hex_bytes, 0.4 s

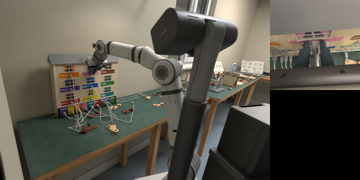R -255 214 906, -44 75 48, 74 0 67, 19. Base. Camera 1246, 3 32 95, 100 -9 0

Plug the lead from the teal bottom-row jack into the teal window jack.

7F97FA7797E480B808C8D800800800
